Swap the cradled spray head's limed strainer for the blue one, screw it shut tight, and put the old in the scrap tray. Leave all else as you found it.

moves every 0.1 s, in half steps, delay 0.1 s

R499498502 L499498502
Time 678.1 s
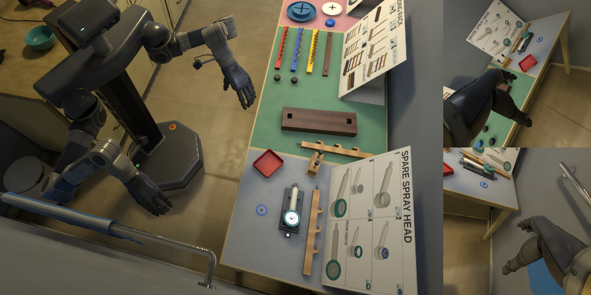C563 R430715319504600500572497431096t515488623i521606624m504606625r487607622l472604602e344708326 L499705410499600499436500576096t515512623i521394624m504394625r487393622l472396602e491696496

R499496502 L499496502
R499490502e503492500 L499490502e501492498
R499482502e500482500 L499482502e500482500
R497474503e500474500 L497474503e500476500
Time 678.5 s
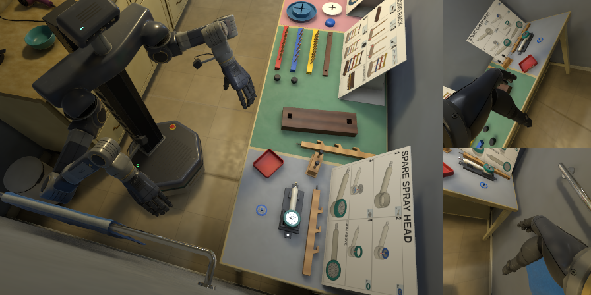C563 R430714319504600500572497431096t515488623i521606624m504606625r487607622l472604602e345707326 L499704410499600499436500576096t515512623i521394624m504394625r487393622l472396602e491695496

R497466503e503468500 L497466503e500470500
R499456502e503462500 L499458502e500462497
R499454502e506460499 L499456502e501460496
R499452502e506458499 L499452502e501458496
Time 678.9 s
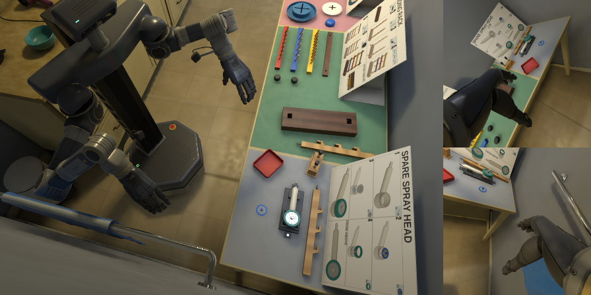C563 R430705319504600500572497431096t515488623i521606624m504606625r487607622l472604602e344700326 L499695410499600499436500576096t515512623i521394624m504394625r487393622l472396602e491688496

R499454502e503456500 L499454502e501458498
R499456502e500456500 L499456502e500458500
R499460502e500460500 L499460502e500462500
R499460502e503462500 L499460502e501464498
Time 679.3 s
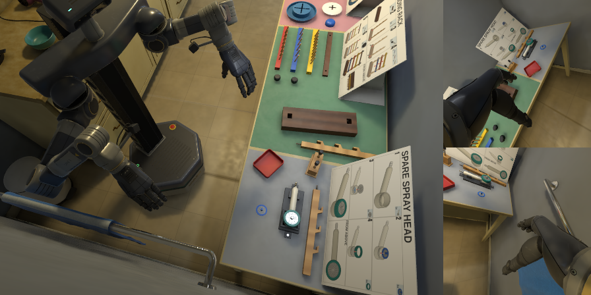C563 R430697319504600500572497431096t515488623i521606624m504606625r487607622l472604602e345690326 L499686410499600499436500576096t515512623i521394624m504394625r487393622l472396602e491679496

R499458502e503460500 L499458502e501460498
R499456502e503458500 L497456503e500458500
R499460502e503460500 L497460503e500462500
R497462503e503464500 L499462502e501464498
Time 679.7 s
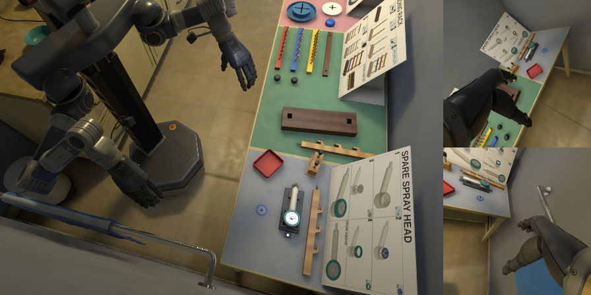C563 R430687319504600500572497431096t515488623i521606624m504606625r487607622l472604602e345681326 L499676410499600499436500576096t515512623i521394624m504394625r487393622l472396602e491670496

R497458503e503460500 L499458502e501460498
R499454502e503456500 L499456502e500456500
R499456502e503458500 L497458503e500458500
R500458503e503458500 L497458503e501460498
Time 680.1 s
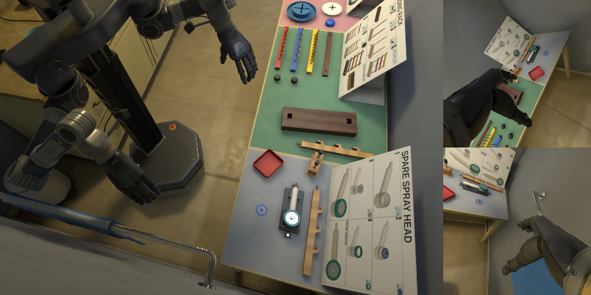C563 R430677319504600500572497431096t515488623i521606624m504606625r487607622l472604602e345672326 L499667410499600499436500576096t515512623i521394624m504394625r487393622l472396602e491660496

R500456503e503456500 L499456502e500458497
R499462502e500462500 L499462502e501464498
R496462502e500464500 L499462502e501464498
R497456503e503458500 L499454502e501458498
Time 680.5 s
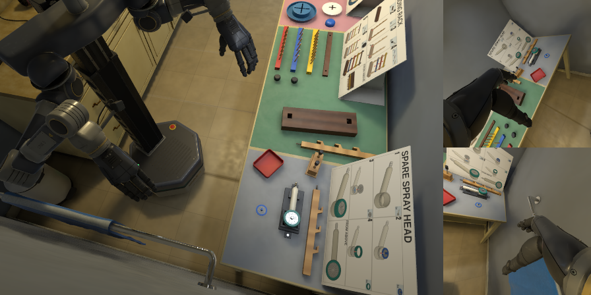C563 R430669319504600500572497431096t515488623i521606624m504606625r487607622l472604602e345663326 L499659410499600499436500576096t515512623i521394624m504394625r487393622l472396602e491652496

R499454502e503456500 L497454503e501456498
R499454502e503456500 L497456503e500458500
R499458502e503460500 L500460503e500460500
R499460502e503460500 L500460503e501462498
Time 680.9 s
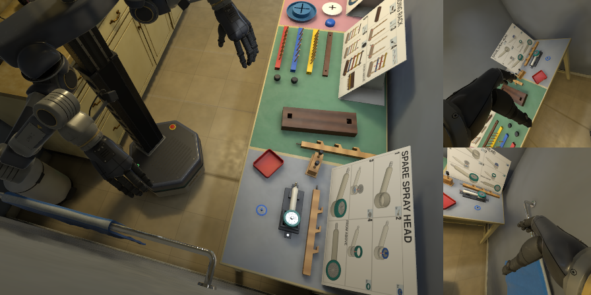C563 R430659319504600500572497431096t515488623i521606624m504606625r487607622l472604602e345654326 L499649410499600499436500576096t515512623i521394624m504394625r487393622l472396602e491642496

R499456502e503458500 L499456502e500458497
R497462503e503462500 L496460502e500462497
R497466503e503466500 L497466503e501468498
R497464503e500464500 L499466502e501466498
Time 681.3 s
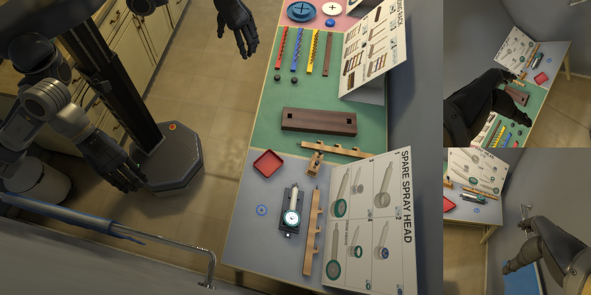C563 R430651319504600500572497431096t515488623i521606624m504606625r487607622l472604602e345645326 L499641410499600499435500576096t515512623i521394624m504394625r487393622l472396602e491633496

R499466502e500464500 L499466502e502466501
R499474502e500472500 L497474503e502472501
R497484503e500482500 L497484503e500480500
R497492503 L499492502
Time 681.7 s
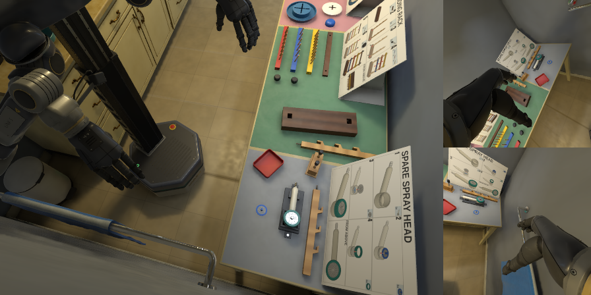C563 R430644319504600500572497431096t515488623i521606624m504606625r487607622l472604602e344638326 L499634410499600499436500576096t515512623i521394624m504394625r487393622l472396602e491626496

hold
hold
hold
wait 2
L497498497497500500500
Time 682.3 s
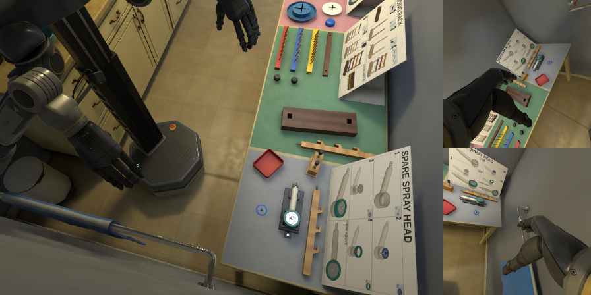C563 R430644319504600500572497431096t515488623i521606624m504606625r487607622l472604602e344637326 L499634410499600499436500576096t515512623i521394624m504394625r487393622l472396602e491625496

L497500487493502499500e505518488
L495502478489502501500e507530482
L494502469486502501500e507532479
L492502462480502502500e506540474
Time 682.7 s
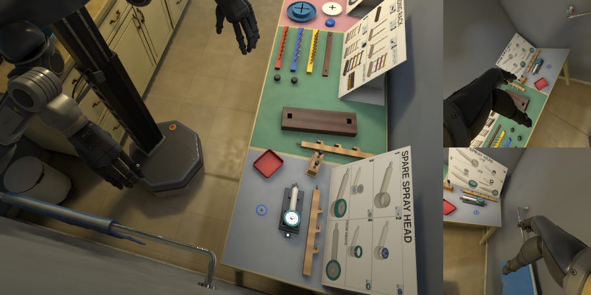C563 R430644319504600500572497431096t515488623i521606624m504606625r487607622l472604602e344637326 L499634406498600493436504577096t515512623i521394624m504394625r487393622l472396602e492628494

L489502457477502502500e507550467
L488502451475502505500e503558461
L488502446472500505500e500564456
L485504443469500506500e494572451
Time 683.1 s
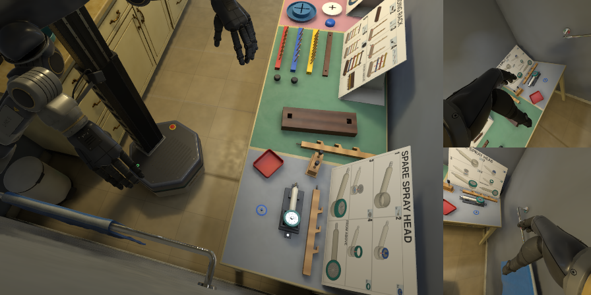C563 R430644319504600500572497431096t515488623i521606624m504606625r487607622l472604602e344637326 L497635395495597476437516576096t515512623i521394624m504394625r487393622l472396602e493638487

L483502442467498509500e488576449
L483506442466496513500e481580448
L483510445466496513500e472584449
L485512446464494515500e462588448
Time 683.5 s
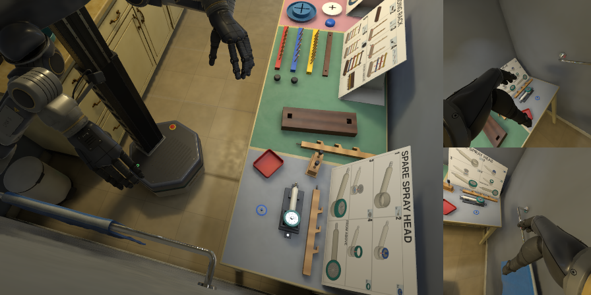C563 R430644319504600500572497431096t515488623i521606624m504606625r487607622l472604602e344637326 L493636380488587453434528569096t515512623i521394624m504394625r487393622l472396602e490655477

L484518450465490518500e451592449
L484526456468488517500e441590452
L488534461472486518500e432588460
L490542468473484520500e426584467
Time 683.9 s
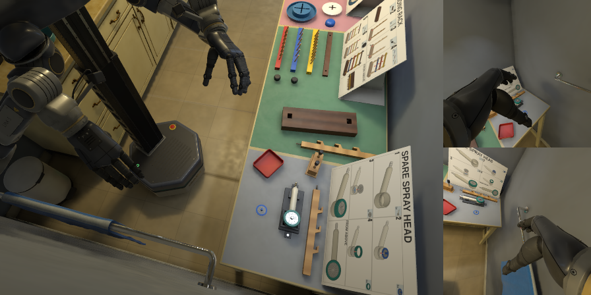C563 R430644319504600500572497431096t515488623i521606624m504606625r487607622l472604602e344637326 L490640369482571432425534556096t515512623i521394624m504394625r487393622l472396602e480675466

L491552477476482519500e418582477
L490562484480482517500e412578487
L489570491484480516500e409570497
L489576501489480514500e408562507
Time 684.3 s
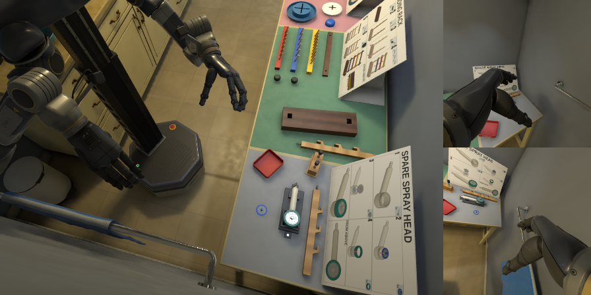C563 R430644319504600500572497431096t515488623i521606624m504606625r487607622l472604602e344637326 L488652363483557419413530539096t515512623i521394624m504394625r487393622l472396602e462692461

L487582510493480512500e411554517
L486586517497480510500e413548527
L484588523499482507500e418540533
L483584530503484503500e423532540
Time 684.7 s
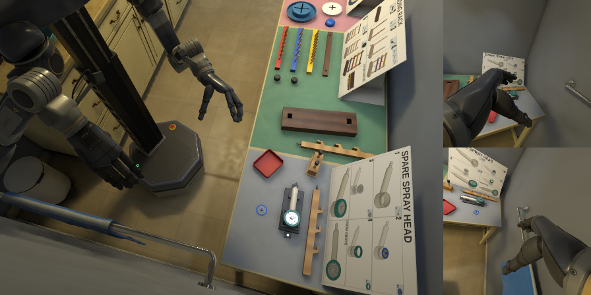C563 R430644319504600500572497431096t515488623i521606624m504606625r487607622l472604602e344637326 L486671364491552415406524524096t515512623i521394624m504394625r487393622l472396602e442705465

L481582536506484499500e432524545
L481576539507486498500e439518548
L482570540508488496500e448512548
L484562541509492495500e453506547
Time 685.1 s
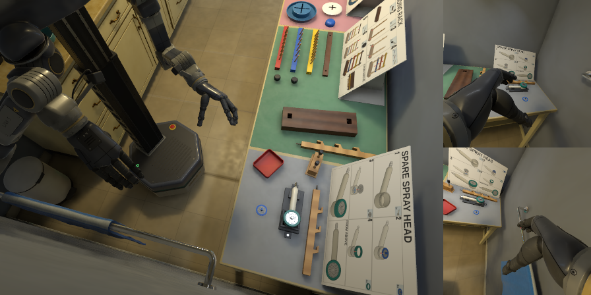C563 R430644319504600500572497431096t515488623i521606624m504606625r487607622l472604602e344637326 L482689372501556417404524515096t515512623i521394624m504394625r487393622l472396602e426711475

L484554541511494493500
L485546540509494492500
L486538535509496492500
L489530529508498494500
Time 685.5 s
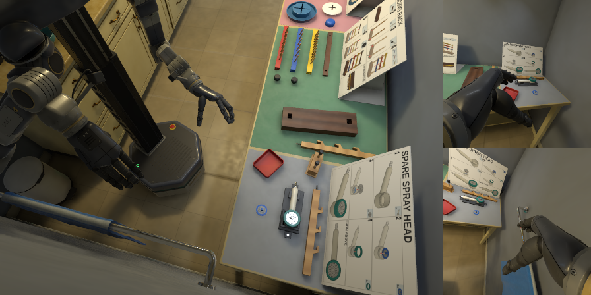C563 R430644319504600500572497431096t515488623i521606624m504606625r487607622l472604602e344637326 L479700381509561421405528512096t515512623i521394624m504394625r487393622l472396602e417712486

L492522525507498495500
L493516521504500495500
L494512513503500497500
L498504509
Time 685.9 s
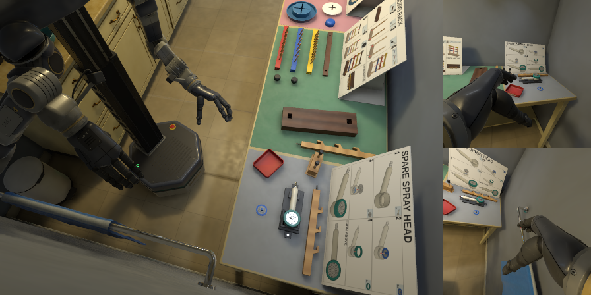C563 R430644319504600500572497431096t515488623i521606624m504606625r487607622l472604602e344637326 L478705385512564424406532512096t515512623i521394624m504394625r487393622l472396602e413711492

hold
L500500503
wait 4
L499498504
L498498506
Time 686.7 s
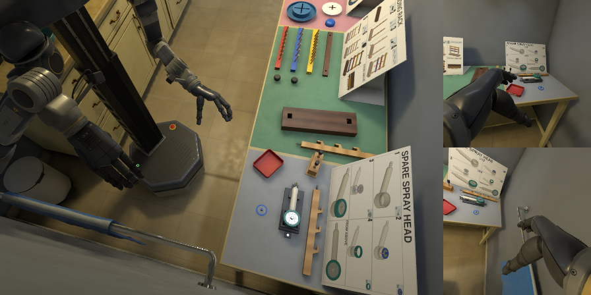C563 R430644319504600500572497431096t515488623i521606624m504606625r487607622l472604602e344637326 L478706386512564424406532512096t515512623i521394624m504394625r487393622l472396602e413711493

hold
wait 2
R502498504
R505500507500500497500
R509502508501500496500
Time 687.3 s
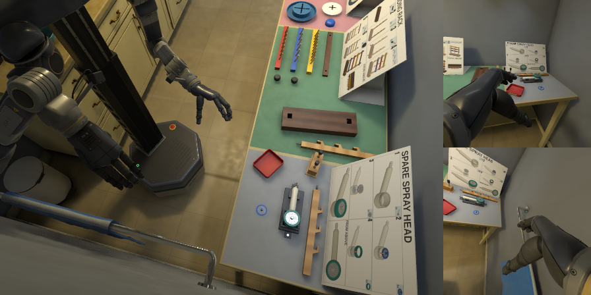C563 R430644319504600500572497431096t515488623i521606624m504606625r487607622l472604602e344637326 L478706386512564425406532512096t515512623i521394624m504394625r487393622l472396602e413711493

R517502511502498491500e511522499
R524504515503498487500e521534499
R530506517504500485500e528538500
R534506518506500484500e527540502
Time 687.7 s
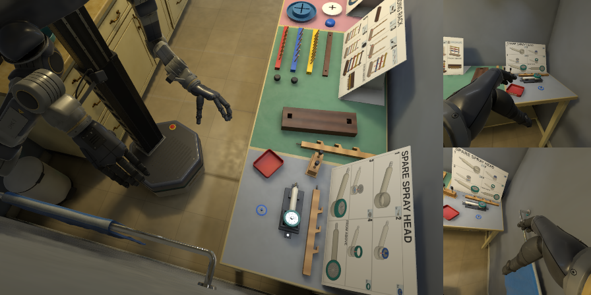C563 R434645321511599502572493431096t515488623i521606624m504606625r487607622l472604602e347641326 L478706386512564424406532512096t515512623i521394624m504394625r487393622l472396602e413711493

R539506522507498482500e533546504
R542508527509500479500e538554508
R545510530510502475500e538564513
R546510533512502473500e537566518
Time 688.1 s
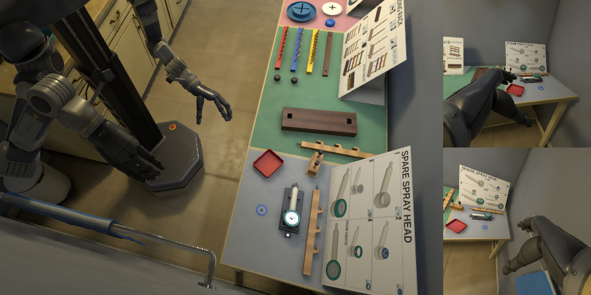C563 R443647325524597508571488431096t515488623i521606624m504606625r487607622l472604602e354651327 L478706386512564425406532512096t515512623i521394624m504394625r487393622l472396602e413711493

R546512535514502473500e539568525
R548512537517504473500e541572532
R546514538519504471500e542576540
R542516540520506473500e541580547
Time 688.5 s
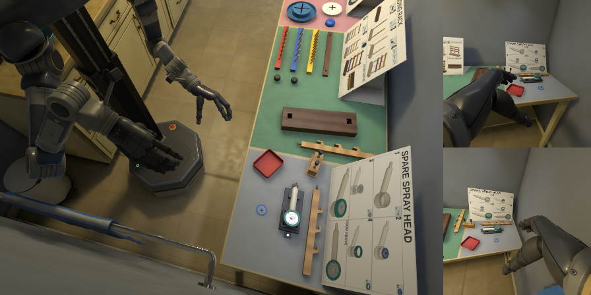C563 R455649332544588517566481427096t515488623i521606624m504606625r487607622l472604602e362666332 L478706386512564424406532512096t515512623i521394624m504394625r487393622l472396602e413711493

R539520540522510474500e539578556
R535524539524512474500e532578565
R529528540526512475500e525578573
R523534538526514478500e517574579
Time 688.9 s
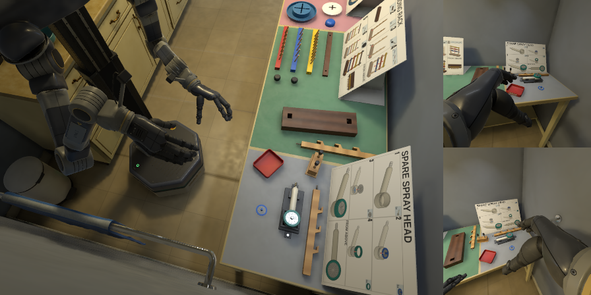C563 R465653341562573527557481420096t515488623i521606624m504606625r487607622l472604602e370684344 L478706386512564424406532512096t515512623i521394624m504394625r487393622l472396602e413711493

R516540537527516480500e510568586 L499498502
R508546535527516483500e500564591
R502552533527518486500e490558593
R494556532525520489500e482550594
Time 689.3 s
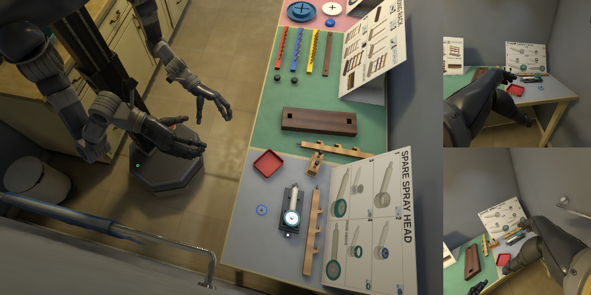C563 R469660347574559532547489412096t515488623i521606624m504606625r487607622l472604602e373699362 L478706386512564424406532512096t515512623i521394624m504394625r487393622l472396602e413711493

R486562530522520492500e472542594
R479566529521520497500e462536590
R470568527518520500500e453526585
R464570525513520503500e444518581
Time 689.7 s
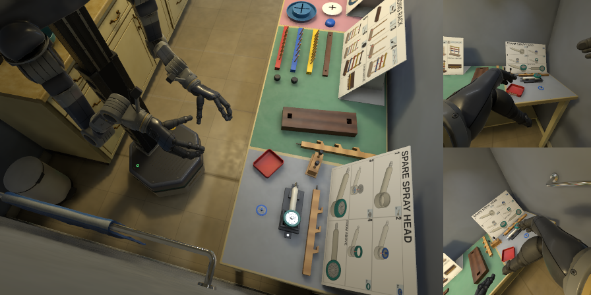C563 R467674354584546529531505405096t515488623i521606624m504606625r487607622l472604602e367709383 L478706386512564424406532512096t515512623i521394624m504394625r487393622l472396602e413711493

R457570524509520505500e439512574
R451566522508518506500
R447562521505516507500
R443556518501514508500
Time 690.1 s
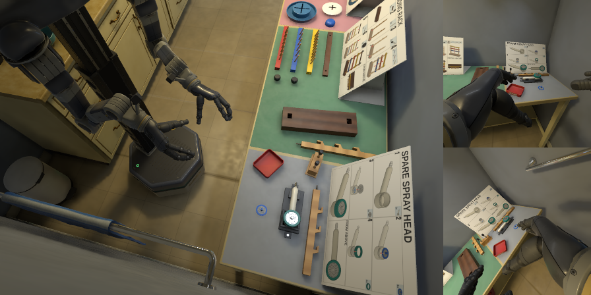C563 R459688358586546522518513402096t515488623i521606624m504606625r487607622l472604602e353712400 L478706386512564424406532512096t515512623i521394624m504394625r487393622l472396602e413711493

R442550517500512510500e430486541
R442544514497512510500e430482528
R443538510494510511500e433480525
R444532505494508511500e438478522
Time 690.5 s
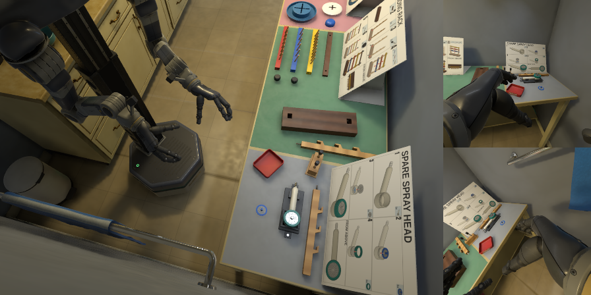C563 R447700362585552513506514401096t515488623i521606624m504606625r487607622l472604602e337709410 L478706386512564424406532512096t515512623i521394624m504394625r487393622l472396602e413711493

R448526506492504509500e442476514
R454520506491504508500e445476509
R456516506491502508500e452476507
R461512504491502508500e458478504
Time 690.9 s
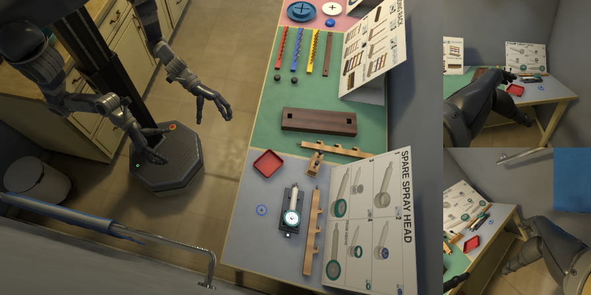C563 R434708363581559505500508400096t515488623i521606624m504606625r487607622l472604602e324704414 L478706386512564424406532512096t515512623i521394624m504394625r487393622l472396602e413711493

R467506502492502506500e466480500
R475504502493500505500e472482500 L499498502
R479504501495500503500e477486499
R483502502497500503500e484490500
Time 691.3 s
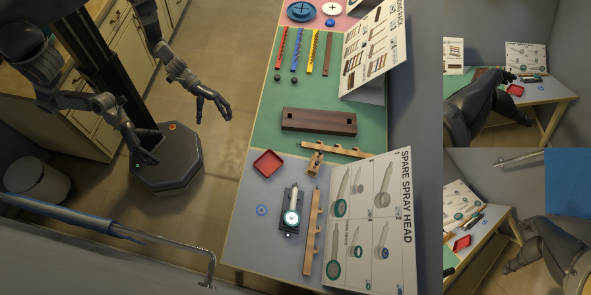C563 R428710363578563501498503400096t515488623i521606624m504606625r487607622l472604602e316699415 L478705386512564424406532512096t515512623i521394624m504394625r487393622l472396602e413711493

R490500502497500503500e492494501
hold
hold
hold
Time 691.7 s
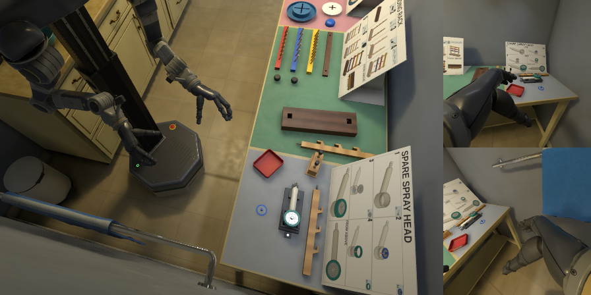C563 R425710363576565499499500400096t515488623i521606624m504606625r487607622l472604602e314698415 L478706386512564424406532512096t515512623i521394624m504394625r487393622l472396602e413711493

hold
hold
R497498503
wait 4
Li501500500r500511501l500502501
Li502500500m501500500r500542494l502524507
Lm502500500r502564467l506554496
Li502500500r503552448l507562468
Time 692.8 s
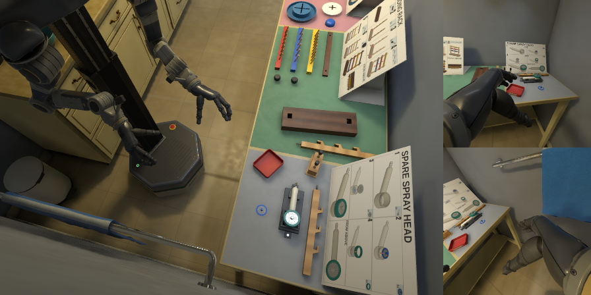C563 R425710363576565499499500400096t515488623i521606624m504606625r487607622l472604602e313698415 L478706386512564424406532512096t515512623i522394624m504394625r488400622l472397603e413711493

Lr502525453l504539454
Ll502513465
Lr500500493l500500485
Lr500499497l501500497
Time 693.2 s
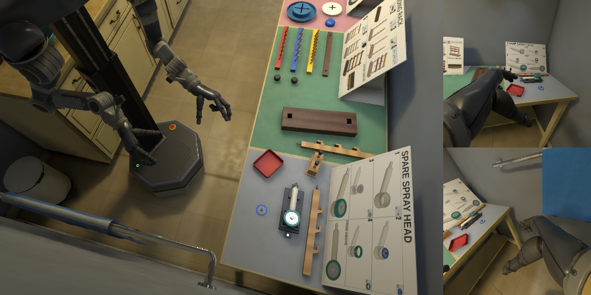C563 R425710363576565499499500400096t515488623i521606624m504606625r487607622l472604602e313698415 L478706386512564424406532512096t515512623i524395624m506394625r490460569l478462566e413711493

Rm500498500 Ll501500498
Ri498500500m500481499r500489501l500498501 Ll501500498
Ri496500500m500456485r500458494l502476507
Ri495500500m502444462r502436467l506446496 Ll500500498
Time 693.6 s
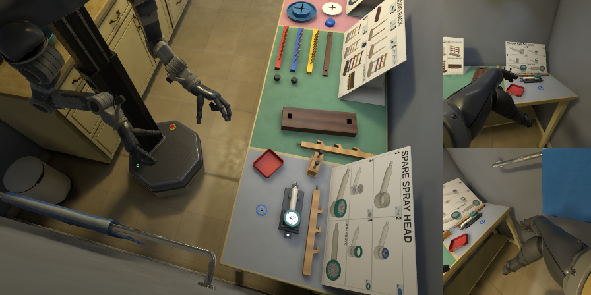C563 R425710363576565499499500400096t515488623i521606624m504601625r487605622l472604602e313698415 L478706386512564424406532512096t515512623i524395624m506394625r490460566l479462562e413711493

Rm502458456r503448447l507438468
Ri498500500m502481468r502477454l504461454
Rr501497475l502488462 Ll500499499
Rm500498493r500500493
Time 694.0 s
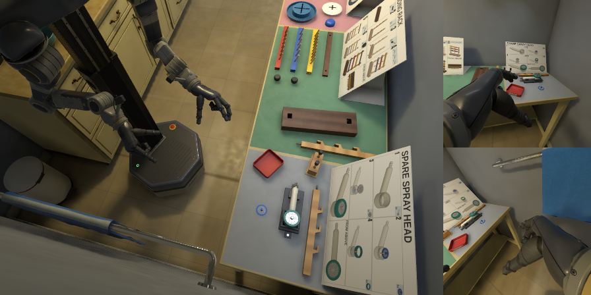C563 R425710363576565499499500400071t515488623i516604624m506544582r490540574l478538577e313698415 L478706386512564424406532512096t515512623i524395624m506394625r490460566l479462560e413711493

Rm500500495r500500498
Rr500500498l500500498 B502500499
Rr500500499 B508500498
B517500497
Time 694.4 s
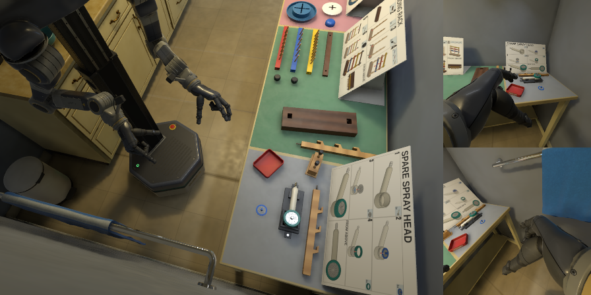C563 R425710363576565499498500400072t515488623i516605624m506544575r490540567l479539561e314698415 L478705386512564424406532512096t515512623i524395624m506394625r490459566l478461560e413711493

B525501495
B533501492
B540500491
B546500490
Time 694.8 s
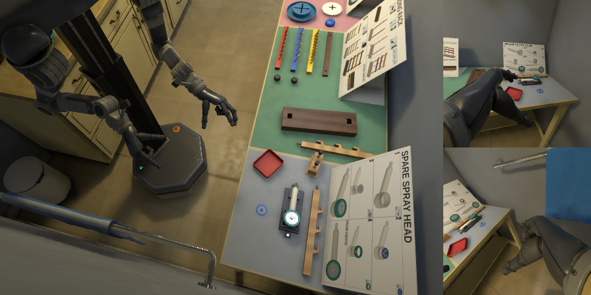C563 R431710357576564498497500400072t515488623i516605624m506544574r490540566l478539560e321698410 L485705379511564424406532514096t515512623i524395624m506394625r490459566l478461560e422711486

B551501488
B555501487
B558500487
B561500486
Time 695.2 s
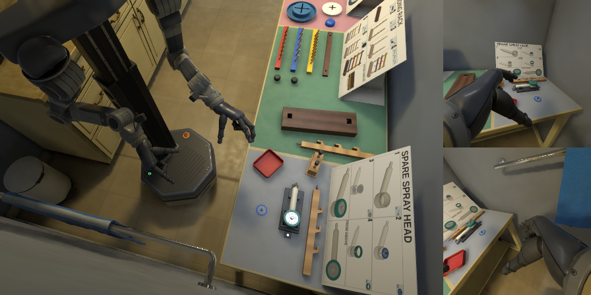C563 R446710341576565495493500400072t515488623i516605624m506544574r490540566l478539560e338698398 L500705361508564424407532517096t515512623i524395624m506394625r490459566l478461560e441711471

B563500486
B563501486
B562501486
B560501486
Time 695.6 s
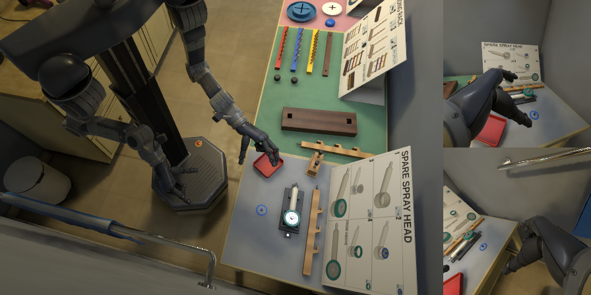C563 R463710321576565492489500401072t515488623i516605624m506544574r490540566l478539560e357698383 L518706339505564424408532521096t515512623i524395624m506394625r490459566l478461560e463711452

B557500487
B553500488
B548500489
B542501491
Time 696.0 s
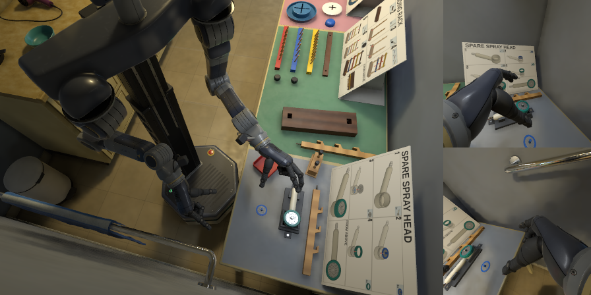C563 R478710303575565489485500401072t515488623i516605624m506544574r490540566l478539560e374698369 L534706318502564424408532525096t515512623i524395624m506394625r490459566l478461560e483711433

B535501492
B527501494
B519500495
B512500497
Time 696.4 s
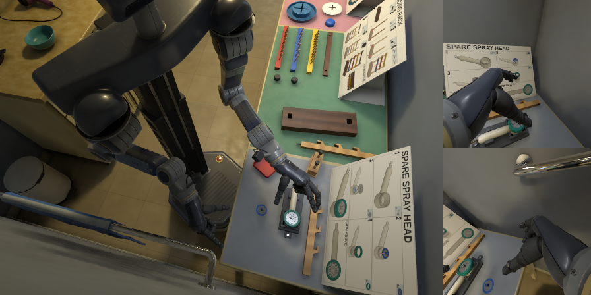C563 R487710290575565487483500402072t515488623i516605624m506544574r490540566l478539560e385697359 L543706305500565424409532527096t515512623i524395624m506394625r490459566l478461560e496711421

hold
hold
hold
hold
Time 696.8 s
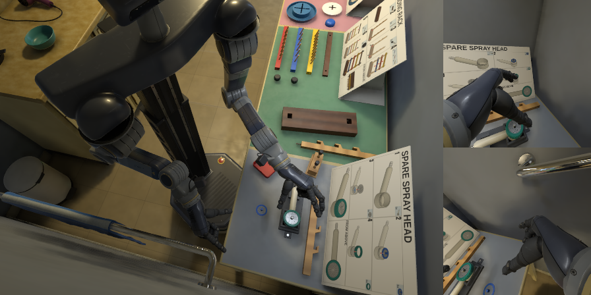C563 R488710288575565487482500402072t515488623i516605624m506544574r490540566l478539560e387697358 L544706302499564424409532528096t515512623i524395624m506394625r490459566l478461560e498711419

hold
R499502504500502500500t500502500i500499500 L501506498502514494500t500498501i500503501m500502500
R496500507t500510501i500491501 L500510500503528487500t500490501i500513501m500510500
R496498507t500512501i500489501 L502512504504536483500t500489501i500514501m500512500
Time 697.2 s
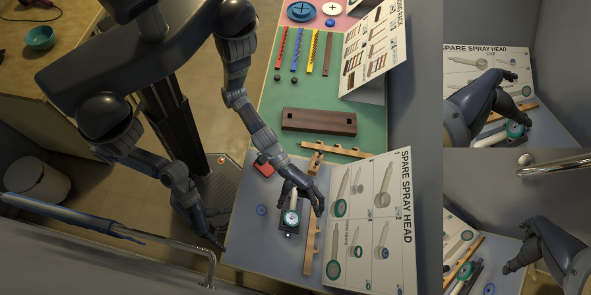C563 R488711289575565486482500402071t515488623i516605624m506544574r490540566l478539560e387697358 L544706302497565424411533532096t515512623i524395624m506394625r490459566l478461560e498711419

R496498505t500515501i500484501 L502510504504538483500t500493501i500507500m500512500
Rt500514500i500486500 L503510503502540481500t500495500i500502500m500505500
Rt500513500i500486500 L503512500504544480500t500496500i500501500m500501500
Rt500514500i500487500 L501514498503548477500t500486501i499507500m500504500r500500498l501500499
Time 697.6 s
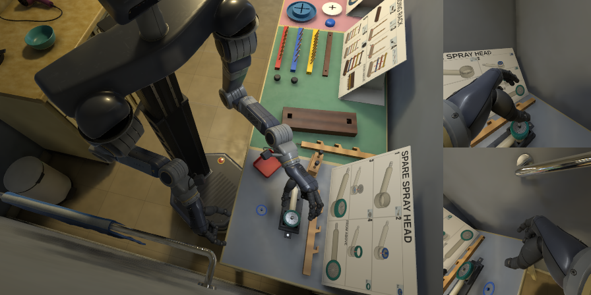C563 R488710290575565486481500402046t515505624i516588625m506544574r490540566l478539560e386697358 L545709303485568428428542556080t515502625i524407626m506407625r490459566l478461560e497711418

Rt500513500i500487500 L500512497505550475500t500499500i500499500m500501500r500501500l501500500
Rt500511500i500489500 L500516497506558471500t500501500i500499500
Rt500508500i500496500 L500518497506568468500r500500501l500500501
Rt500501500i499497500 L500518500507572467500
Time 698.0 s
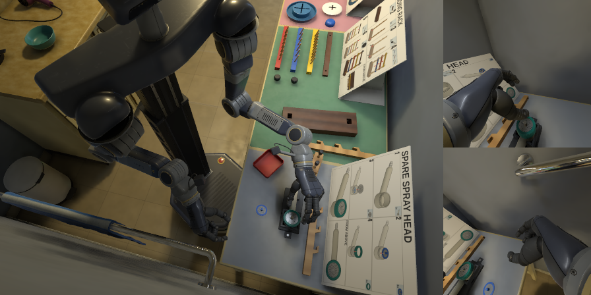C563 R488710289575565486481500402025t515519624i516574625m506544574r490540566l478539560e386697358 L545712302474574438457549576070t515494625i523410626m506409625r490460565l479461559e501712407

Rt500502500 L500518500508574465500
Rt500505499i500492499m500500499r500500499l501500499 L500520497508574465500e569472417
Rt500502500i500499500m500500501r500500499l501500500 L497520497507572467500
Rt500507499i501493499m500500499l500500499 L494520498507572467500
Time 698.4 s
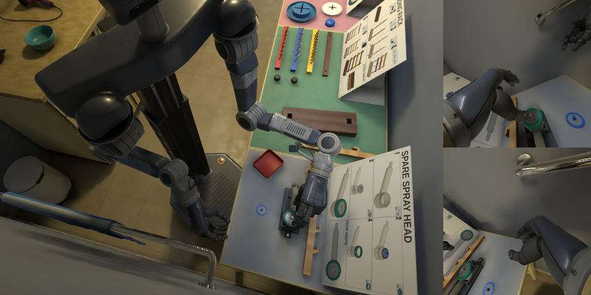C563 R488710289575565486481500402017t515524624i515569625m506544574r490540566l478539560e386697358 L545717302465585461523548584074t515498625i524409626m506408625r490460566l479461560e515708389

Rt500498500i500503500m500500501r500500501l500500501 L496522499508572465500
Rl500500501 L496520499508572465500
Ri499504501l501500500 L497520497508572465500
L496520499508570465500
